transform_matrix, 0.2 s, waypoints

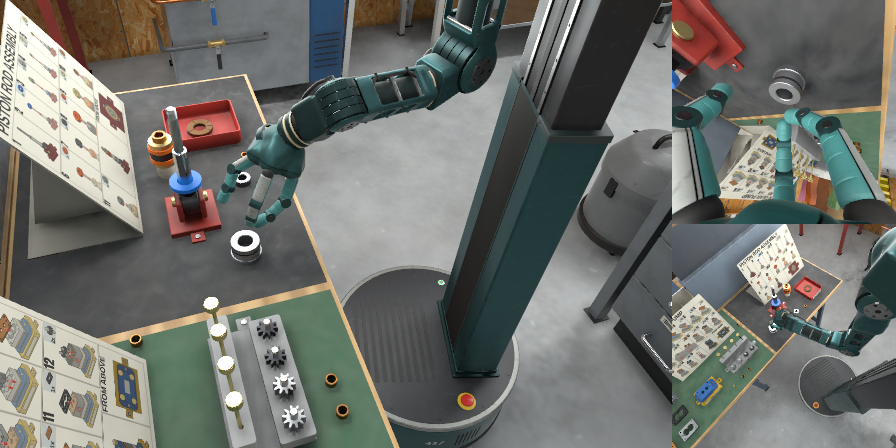R 424 186 936, 38 40 -84, -72 69 0, 43, tips 0 -73 152, 8 5 153, -6 4 151. Camera 340 833 1609, -6 -68 -73, -100 4 4
matrix: -0.576 -0.724 0.379 0.424 -0.605 0.690 0.397 0.186 -0.549 0.000 -0.836 0.936; gripper: 0.043; thumb: 0.000 -0.073 0.152; index: 0.008 0.005 0.153; middle: -0.006 0.004 0.151

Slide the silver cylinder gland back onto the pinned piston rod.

matrix: -0.576 -0.725 0.379 0.416 -0.605 0.689 0.399 0.208 -0.550 0.000 -0.835 0.920; gripper: 0.042; index: 0.008 0.004 0.153; middle: -0.005 0.003 0.151
